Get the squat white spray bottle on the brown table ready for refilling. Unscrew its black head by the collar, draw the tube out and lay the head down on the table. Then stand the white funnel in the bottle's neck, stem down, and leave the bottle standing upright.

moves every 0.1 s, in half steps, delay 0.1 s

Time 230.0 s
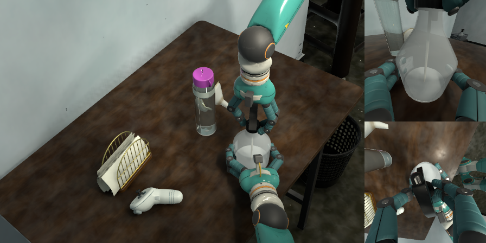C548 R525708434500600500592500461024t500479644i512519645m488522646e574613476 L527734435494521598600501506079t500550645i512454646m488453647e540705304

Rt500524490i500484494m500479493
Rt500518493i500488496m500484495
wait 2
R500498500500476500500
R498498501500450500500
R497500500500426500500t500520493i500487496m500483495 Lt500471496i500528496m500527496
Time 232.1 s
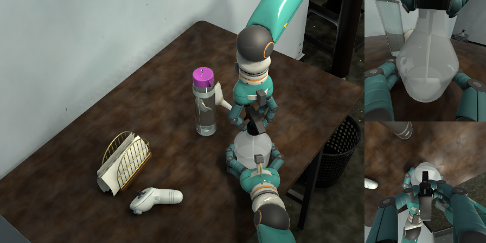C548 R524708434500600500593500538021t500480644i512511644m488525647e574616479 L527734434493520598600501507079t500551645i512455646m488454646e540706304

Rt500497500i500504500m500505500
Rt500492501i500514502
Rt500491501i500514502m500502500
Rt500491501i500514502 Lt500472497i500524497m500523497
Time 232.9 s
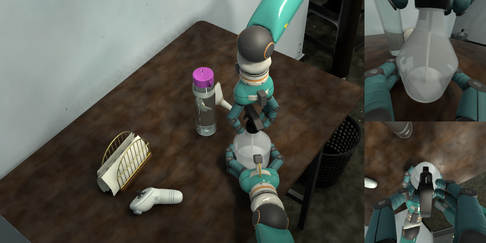C548 R524708433500600500592500538042t500470646i512528646m488529647e574616479 L526734435494521598600500506079t500551645i512455646m488454646e540705305

R502500493
R502500490
R501502492
R502502493
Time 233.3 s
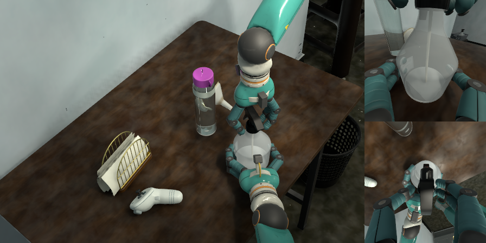C548 R525708432500600500593500538041t500470645i512528646m488529647e573615478 L526734435494521598600500506079t500551645i512455646m488454646e540705305

R502500496
hold
hold
hold
R498500504t500508500i500492500m500491500
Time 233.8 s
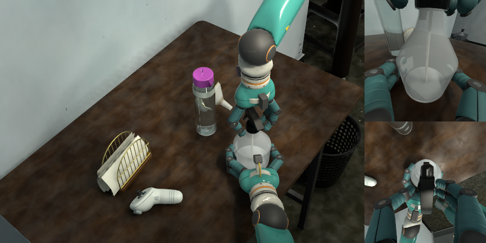C548 R525708431500600500593500538041t500470645i512528646m488529647e573615477 L526734435494521598600500506079t500551645i512455646m488454646e540705305

R497498508t500503500i500498500m500497500
R498498507t500512497i500491498m500490498
R500500503t500505500i500495500m500494500
Rm500495500
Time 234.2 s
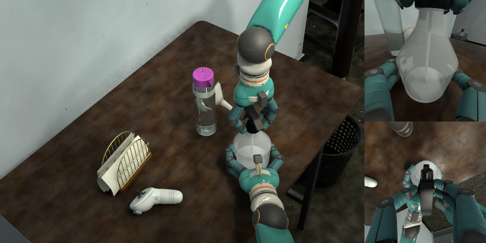C548 R525708432500600500593500538028t500477645i512523646m488522647e574615478 L526734435494521598600500506079t500551645i512455646m488454646e540705305

Rt500506498i500495499m500494498
Rt500518493i500487496m500486495
R500502500500496500500t500527487i500479492m500479491
R500500500500476500500
R500500500500452500500t500527488i500478492m500478492
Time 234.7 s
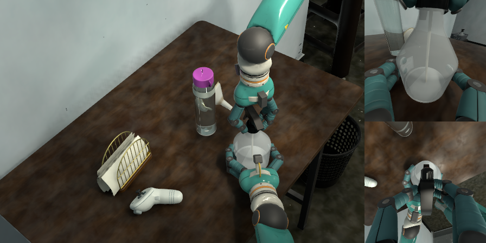C548 R525708432500600500591500541025t500479645i512522646m488520646e574616478 L526734435494521598600500506079t500551645i512455646m488454646e540705305

R500500500500428500500i500477491m500479492
R500500500500416500500t500526488
R500500500500428500500m500481493
R500500500498448501500
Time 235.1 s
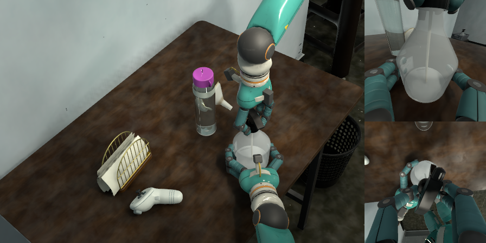C548 R525708432500600500559500580023t500480644i512522646m488518646e573617479 L526734435493521597600500507079t500551645i512454646m488454646e540706304

R500500500498464501500
R500500500500476500500
Lt500472498i500524497m500523498
hold
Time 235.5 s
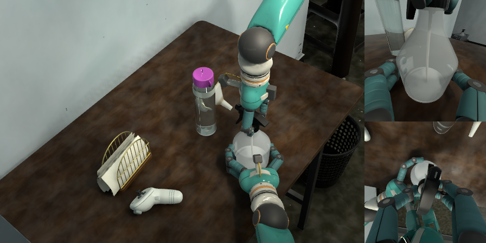C548 R525708432500600500539500592024t500480644i512522646m488519646e573618480 L526734435493521598600500507079t500551645i512454646m488454646e540705304

R498500501
hold
R498500501500496500500 Lt500471497i500526496m500525497
R500500500500474500500e502510509
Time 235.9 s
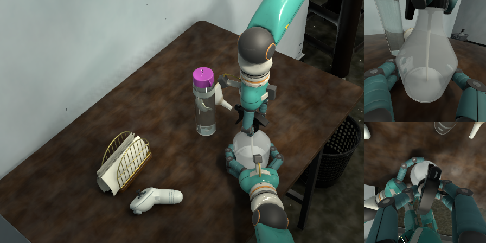C548 R525708432500600500538500593024t500480644i512522646m488519646e573618480 L526734435494521598600500506079t500550645i512454647m488454647e540705305

R501500502498448501500
R500500503498426501500
R500500503500410500500
R500500503500402500500
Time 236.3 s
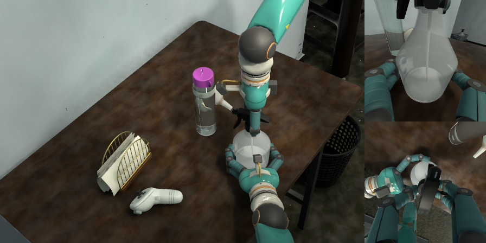C548 R525708433500600500487500599024t500480644i512522646m488519646e574620482 L526734435494521598600500506079t500550645i512454647m488454646e539705304

R498500504500400500500
R498500504499398498500
R498500504499400498500
R498500504498400501500
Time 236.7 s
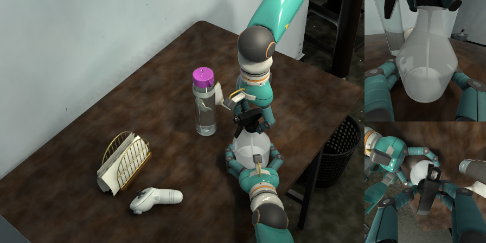C548 R525708433501600500423500563024t500480644i512522646m488519646e574622483 L526734435494521598600500506079t500550645i512454647m488454646e539705305

R498500504498400501500
R497500503500400500500
R494500502500400500500e497512505
R494500502500400500500
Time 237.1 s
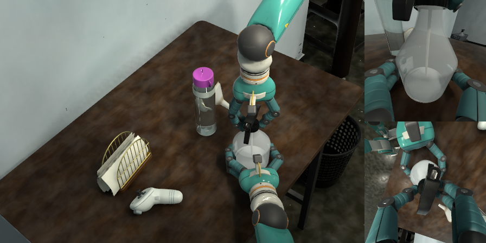C548 R525708434500600500400500493024t500480644i512522646m488519646e574624484 L526734435494521598600500506079t500550645i512454647m488454647e539705305

R497500503500404500500
R496500501500424500500
R497500500500448500500
R498500501500468500500
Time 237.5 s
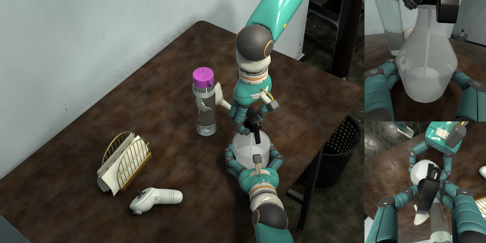C548 R524708434500600500420500440024t500480644i512522646m488519646e574624484 L526734435494521598600499506079t500550645i512454647m488454647e539704305

R498500501500480500500
R498500501500490500500
R498500501500496500500
hold
